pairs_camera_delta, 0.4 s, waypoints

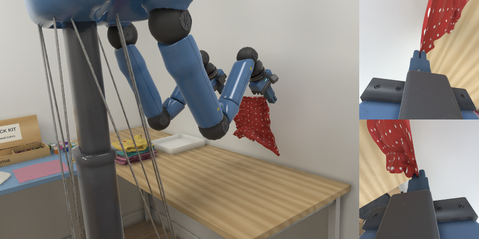R 371 -81 1337, 55 66 51, 59 -74 32, 3. L 215 -115 1554, 55 66 50, -59 74 -32, 2. Base. Camera 1368, -7 -98 -20

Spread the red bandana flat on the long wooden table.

R: position x=+2 y=+0 z=-2 grip=+3 | L: position x=-2 y=+0 z=+2 rotation rx=+0.1 ry=-0.1 rz=+0.1 grip=+1 | base forward=+0 left=+0 turn_left=+0.0
